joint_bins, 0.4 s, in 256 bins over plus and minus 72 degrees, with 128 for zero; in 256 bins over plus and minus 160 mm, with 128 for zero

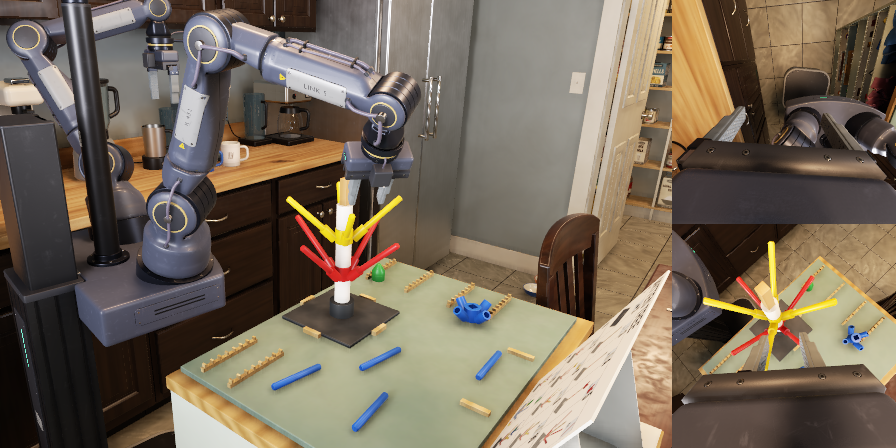R joints 50 5 -15 81 20 95 54, 275 -504 299, 28 48 -83, 87 -50 0, 44. L joints -33 -18 -7 99 -21 107 22, 250 250 407, 0 0 -100, 0 -100 0, 110. Torso joints 585. Base. Camera -404 -1168 580, 64 70 -33, 74 -67 2

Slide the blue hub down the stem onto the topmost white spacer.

124 141 132 110 116 137 112 92 128 128 128 128 128 128 128 255 128 128 128 128
